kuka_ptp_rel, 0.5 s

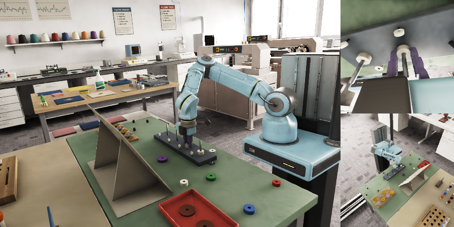R joints -104 -67 -101 123 -99 81 19, 440 -178 36, 0 0 -100, 0 -100 0, 25. Torso joints 524. Base. Camera 995 616 481, -49 -82 -29, -85 53 -8

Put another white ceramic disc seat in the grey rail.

PTP_REL {A1 -0.21, A2 0.08, A3 0.03, A4 0.15, A5 -0.05, A6 0.01, A7 0.35}
GRIP(35.7)
